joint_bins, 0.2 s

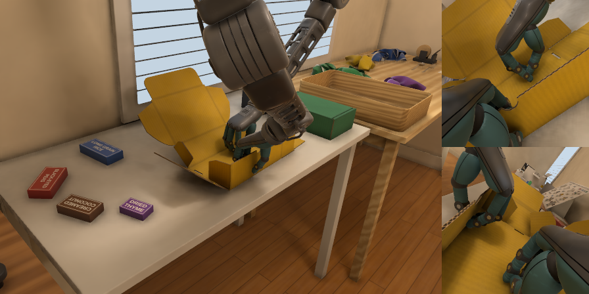R joints 6 50 -88 94 21 3 -9, 122 -116 756, 3 18 -98, 17 97 18, 0, tips 15 47 116, 25 49 125, 4 46 123, -12 51 122. L joints -37 5 -60 79 102 56 -82, 18 -48 763, 0 0 -100, -100 2 0, 0, tips 15 -44 120, 20 -56 123, 4 -57 122, -12 -60 122. Torso joints 637. Base. Camera -450 680 1271, 56 -69 -46, -77 -64 4

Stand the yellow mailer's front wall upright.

127 131 129 133 128 126 128 0 128 128 128 128 129 128 128 129 128 128 129 128 128 128 128 128 128 128 128 0 128 127 127 128 128 128 129 129 129 128 128 128 128 128 128 128
